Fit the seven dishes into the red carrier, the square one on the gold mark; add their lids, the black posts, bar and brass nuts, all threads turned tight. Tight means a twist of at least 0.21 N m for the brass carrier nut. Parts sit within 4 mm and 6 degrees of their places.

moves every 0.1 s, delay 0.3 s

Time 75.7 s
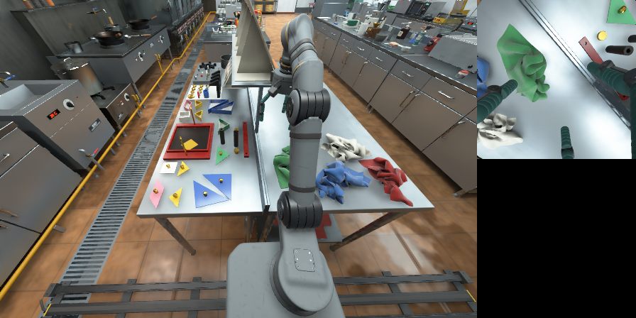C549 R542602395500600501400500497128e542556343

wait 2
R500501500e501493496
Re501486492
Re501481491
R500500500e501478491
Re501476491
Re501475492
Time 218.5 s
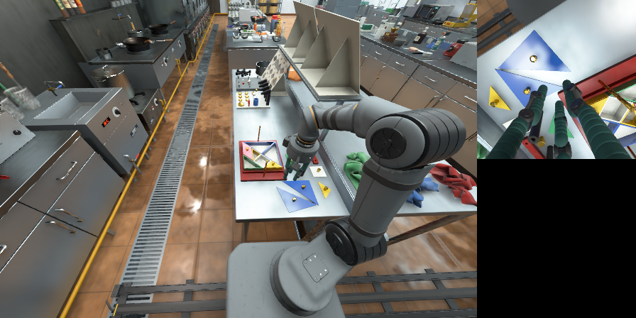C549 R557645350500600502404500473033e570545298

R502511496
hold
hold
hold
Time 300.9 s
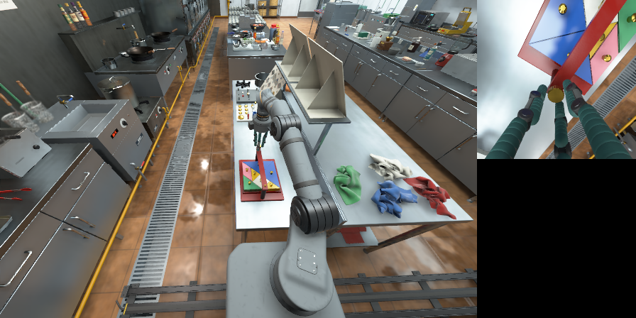C549 R530666423500600501487501401034e540589365

R500500500500466500500
R499500500500481500500
hold
hold
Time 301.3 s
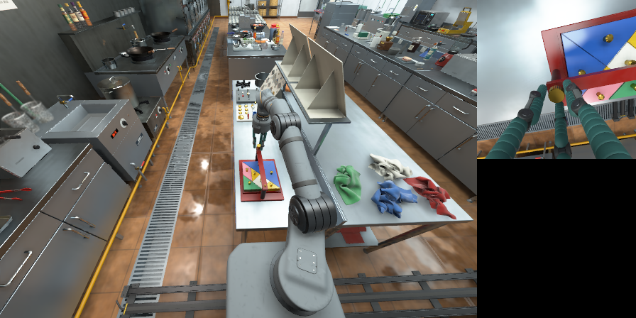C549 R530666423500600501560501420034e540588365

hold
hold
R501500500500509500487
R501500500500520500500e502503500
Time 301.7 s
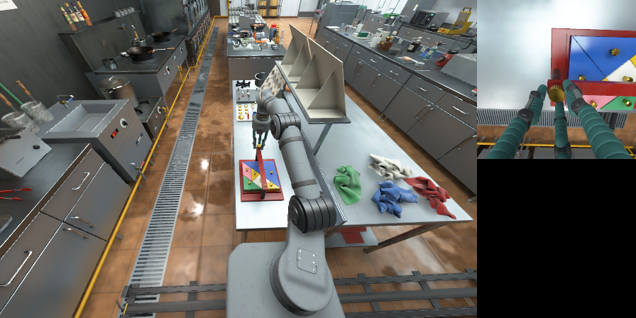C549 R529666423500600501572501431034e540587365

R501500500500536500500
R500500500500550500500
R500500500500557500500
R500500500500558500493e502504500
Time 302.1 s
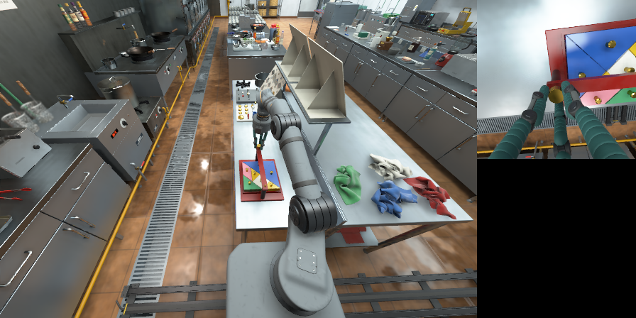C549 R530666423500600501557501418027e540588365

R500500500500559500504
R500500500500559500500
R500500500500558500500
R500500500500558500500
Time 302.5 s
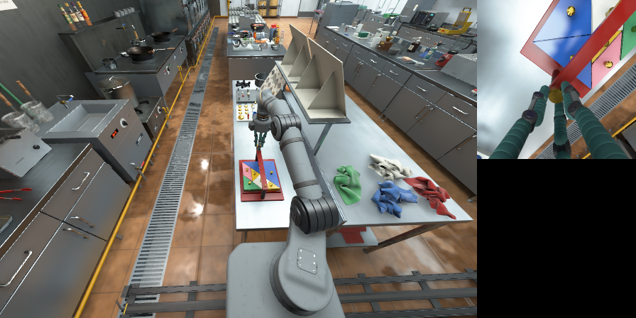C549 R530666423500600501476501403026e540589365

R500500500500558500500e502506499
R500500500500559500500
R500500500500559500500
R500500500500558500500
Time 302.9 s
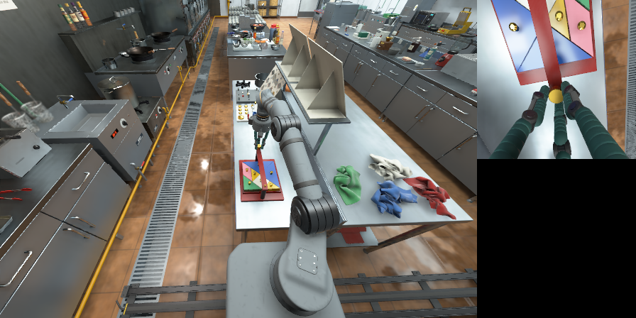C549 R530666423500600501411501455026e540590365

R500500500500558500500
R500500500500558500500e502506499
R500500500500558500500
R500500500500559500500
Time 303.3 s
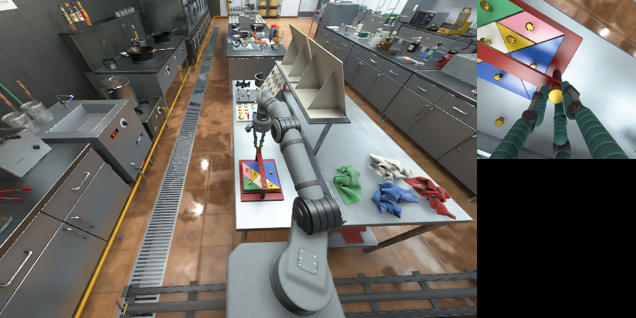C549 R530666423500600501408500540026e541592365

R500500500500558500500
R500500500500558500500e502509500
R500500500500558500500
R500500500500558500500
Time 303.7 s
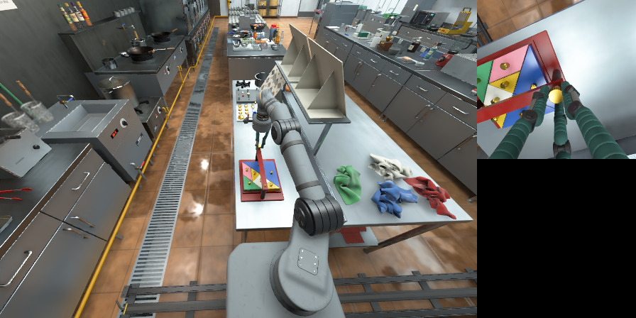C549 R530666423500600501471499596026e542594365

R500500500500559500500
R500500500500559500500e501512501
R500500500500559500500
R500500500500556500500
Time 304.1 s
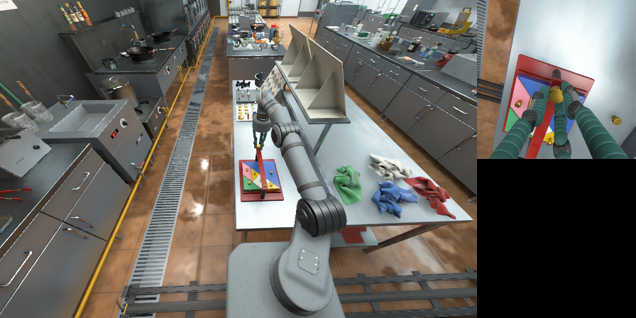C549 R530666423500600501554499584026e542597365

R500500500500547500500
R500500500500534500500
R500500500500518500500
hold
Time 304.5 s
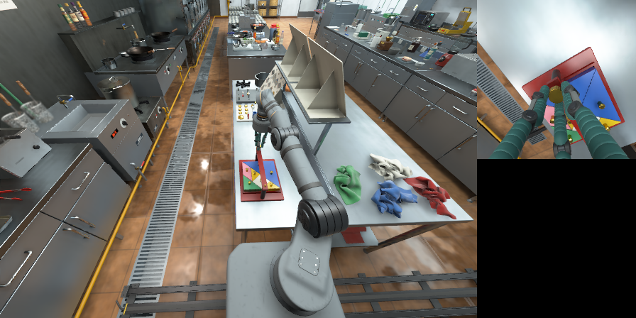C549 R530666423500600501599500515026e542602366

R500500500500501500500
hold
hold
R500500500500491500510
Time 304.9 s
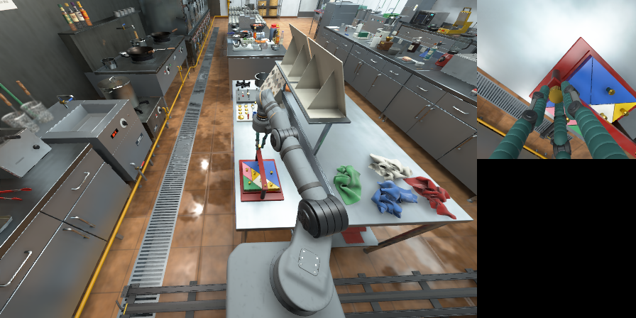C549 R530666423500600501600500492026e542603366

R500500500500480500508
R500500500500464500500
R500500500500450500500
R500500500500443500500e500492499
R500500500500441500500
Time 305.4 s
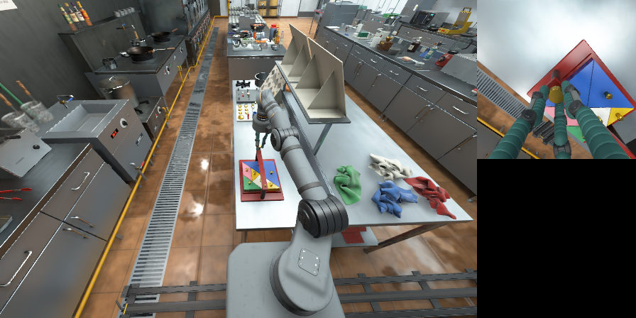C549 R530666423500600501600500506031e542602366

R500500500500441500500
R500500501500442500500
R499500500500442500500
R500499500501442500500e500494499
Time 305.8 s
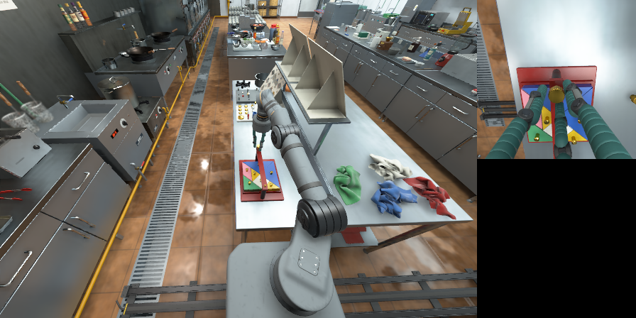C549 R530667423500600501565500576034e542599365

R500499500501442500500
R501500500500441500500
R499500500500441500500
R500501500500442500500
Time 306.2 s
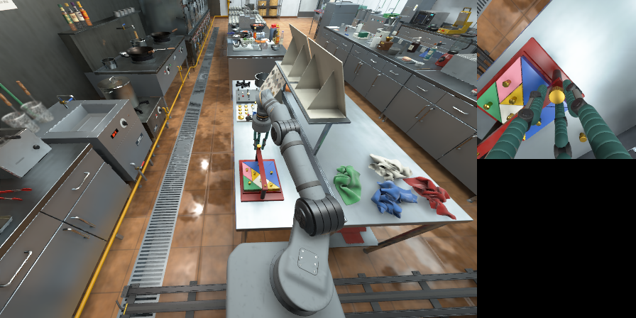C549 R530666423500600501484499599034e542595365

R500500500500442500500
R500500500500442500500e499499502
R500500500500442500500
R500500500500442500500
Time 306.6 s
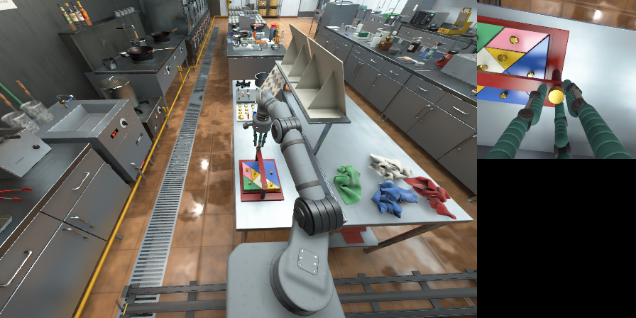C549 R530666423500600501414499551034e541591364

R500499500500441500500
R500499500500441499500
R500500500500442499500e498500501
R500501500500442500500
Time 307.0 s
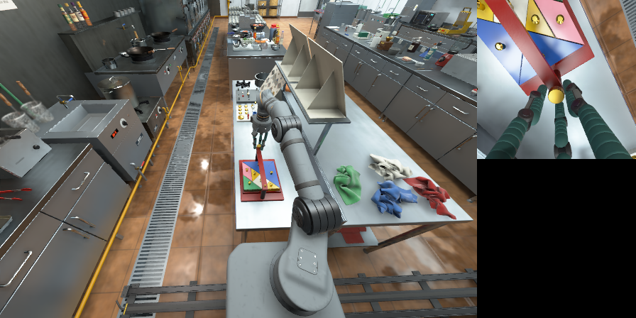C549 R530666423500600501405500468034e541590365

R501500500500442500500
R501500500500442500500
R499500499500442500500
R499500500500443499500
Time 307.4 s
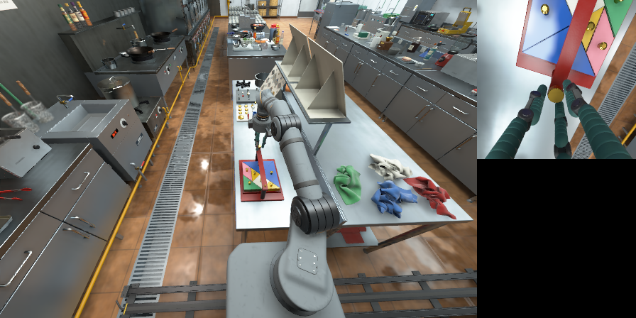C549 R530666423500600501464501407034e541589365

R500500500500453499500
R501500500500465500500e501503502
R500500500500481500500
hold
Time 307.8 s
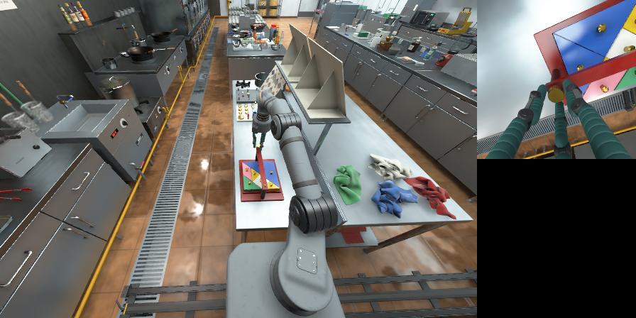C549 R530666423500600501547501412034e540588365

hold
R500500500500509500488
R500500500500520500500
R500500500500537500500
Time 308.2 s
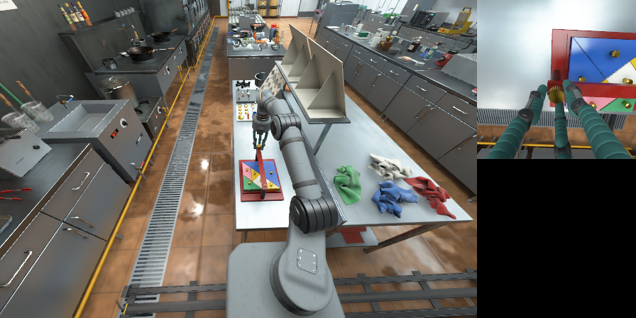C549 R530666423500600501573501432034e540588365

R500500500500551500500
R500500500500557500500
R500500500500558500492e502504499
R500500500500558500500
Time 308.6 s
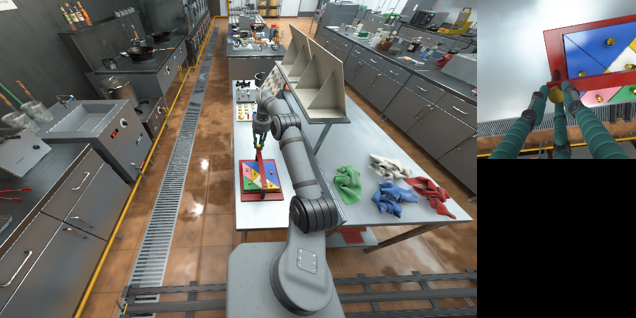C549 R530666423500600501550501413027e540588365

R500500500500558500500
R500500500500558500500
R500500500500558500500
R500500500500559500500e502505499
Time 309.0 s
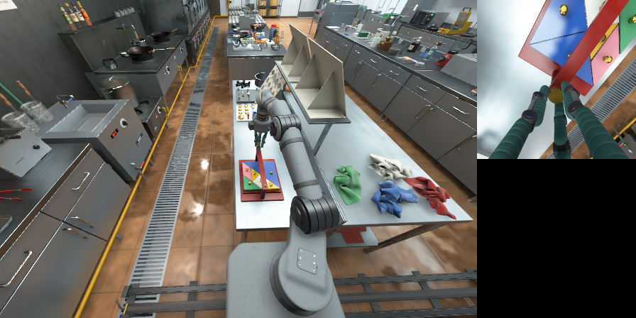C549 R530666423500600501467501405026e540589365

R500500500500559500500
R500500500500559500500
R500500500500559500500
R500500500500558500500e502505499
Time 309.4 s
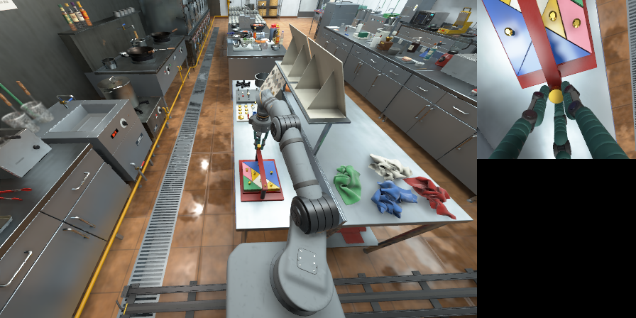C549 R530666423500600501407501464026e541590365

R500500500500558500500
R500500500500558500500
R500500500500558500500
R500500500500558500500e502506500
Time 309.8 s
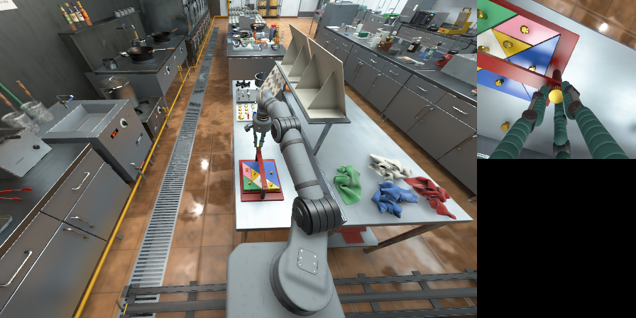C549 R530666423500600501412500548026e541592365

R500500500500558500500
R500500500500559500500e502509499
R500500500500559500500
R500500500500559500500
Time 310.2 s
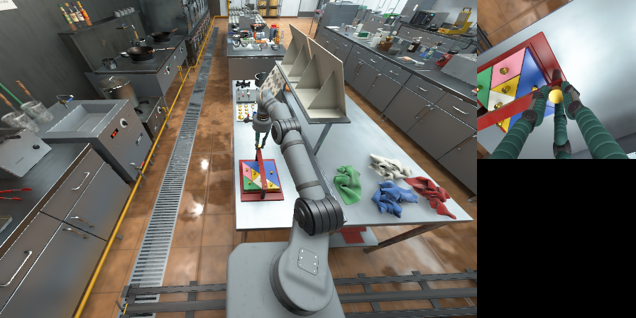C549 R530666423500600501480499598026e542594365

R500500500500559500500e501511501
R500500500500558500500
R500500500500556500500
R500500500500547500500
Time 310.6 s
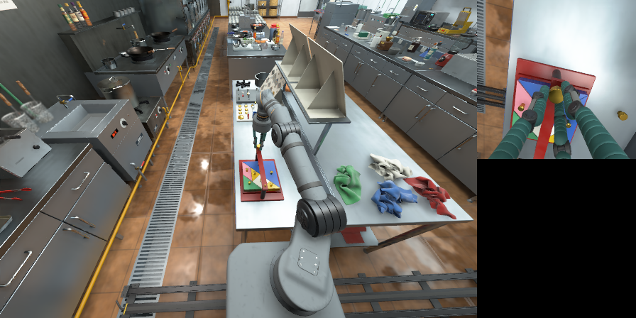C549 R530666423500600501562499578026e542597365

R500500500500534500500
R500500500500519500500
hold
hold
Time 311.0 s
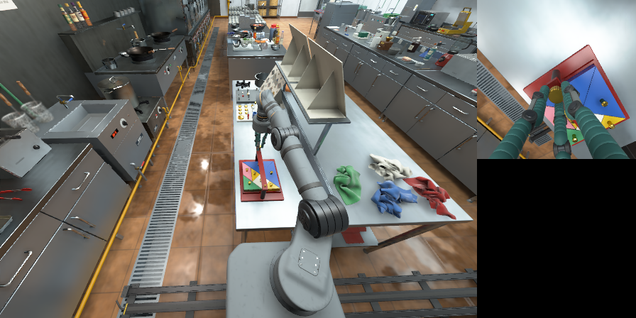C549 R530667423500600501599500510026e543602365

hold
R500500500500491500510
R500500500500480500508
R500500500500463500500
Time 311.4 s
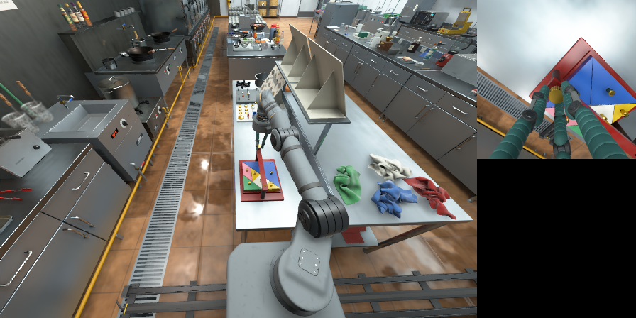C549 R530667423500600501600500493026e543603366

R499500500500449500500
R499499500500443500500e499492499
R500500500500442500500
R501500500500442500500
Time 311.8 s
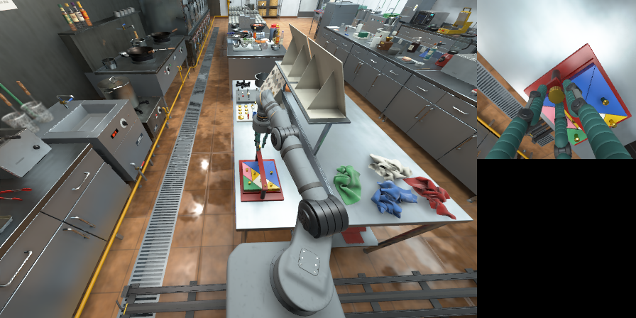C549 R530667423500600501597500523034e542601365

R500500500500441500500
R500499500500441500500
R500500500500442500500e500495498
R500500500500442500500
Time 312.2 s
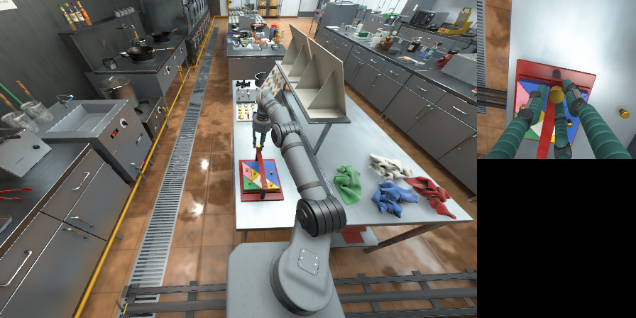C549 R530666423500600501546499589034e542596365

R501500500500442500500
R500500500500442500500
R499500500500442500500
R499499500500442500500e499498500
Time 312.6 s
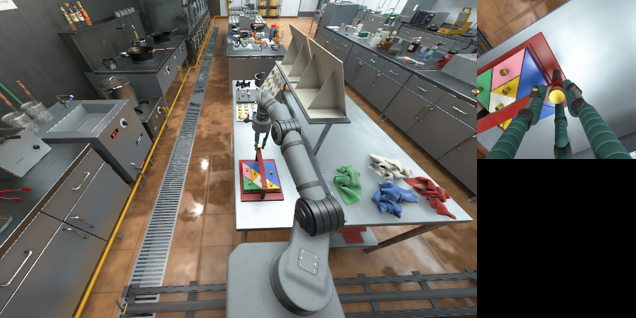C549 R530667423500600501462499592034e542594365

R500500500500441500500
R501500500500441500500
R501500500500442500500
R500500500500442500500
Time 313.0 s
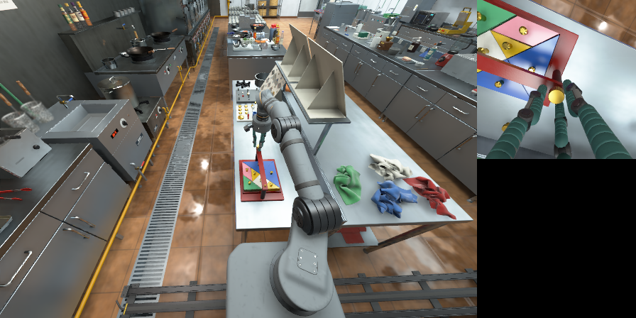C549 R530667423500600501405500530034e541591365

R499500500500441500500
R500500500500442500500e499500502
R500500500500442500500
R500500500500442499500
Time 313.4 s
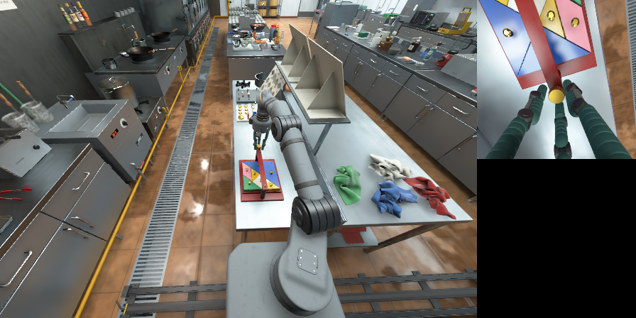C549 R530667423500600501416501446034e541589364

R500500500500442499500
R499500500500441500500
R500500500500443500500e500501502
R501500500500453500500
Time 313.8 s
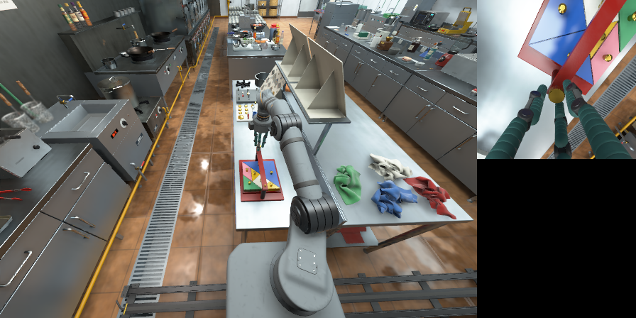C549 R530666423500600501486501401034e540588365

R501500500500465500500
R500500500500481500500
hold
hold
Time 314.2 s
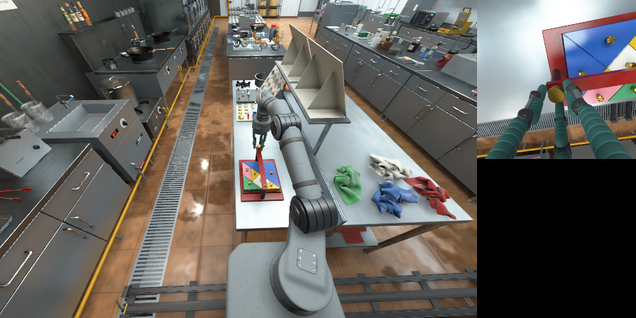C549 R530667423500600501562501422034e540588365

hold
R500500500500509499487
R500500500500520499500
R500500500500536500500
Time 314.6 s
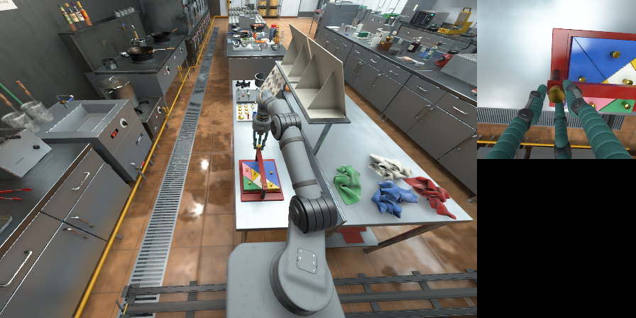C549 R530667423500600501574501433034e540588365

R500500500500551501500e502502501
R500500500500558500500
R500500500500558500492
R500500500500559500500e502505500
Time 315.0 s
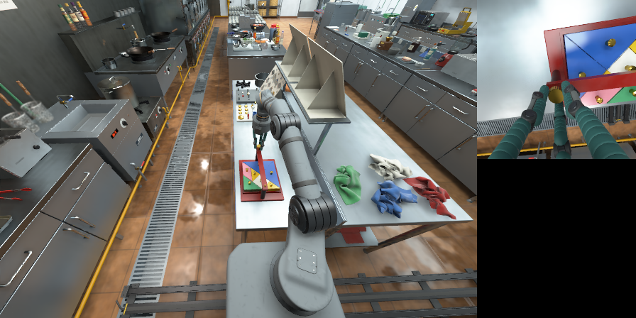C549 R530667423500600501552501415027e540588365

R500500500500558500500
R500500500500558500500
R500500500500559500500
R500500500500558500500
